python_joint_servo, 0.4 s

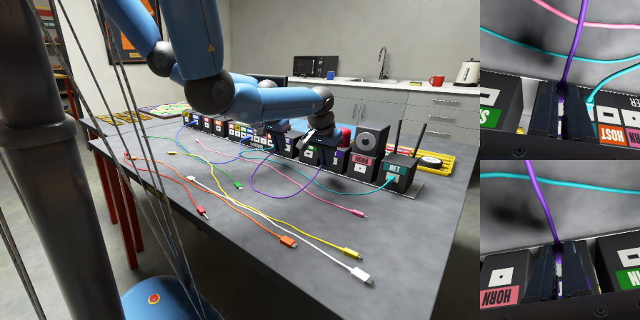R joints 12 4 83 6 -62 -14, 545 -298 62, 43 0 -90, 0 100 -1, 11. L joints -42 26 53 -18 -62 48, 543 -114 64, 40 1 -92, -1 100 0, 11. Torso joints 831. Base. Camera -169 -624 377, 65 66 -39, 71 -70 -1
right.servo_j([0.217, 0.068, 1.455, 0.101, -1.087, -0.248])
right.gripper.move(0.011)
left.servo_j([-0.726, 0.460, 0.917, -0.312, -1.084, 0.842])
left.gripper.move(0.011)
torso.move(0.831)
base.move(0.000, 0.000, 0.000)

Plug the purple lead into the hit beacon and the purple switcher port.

right.servo_j([0.218, 0.087, 1.437, 0.111, -1.096, -0.258])
right.gripper.move(0.000)
left.servo_j([-0.719, 0.474, 0.889, -0.312, -1.060, 0.843])
left.gripper.move(0.000)
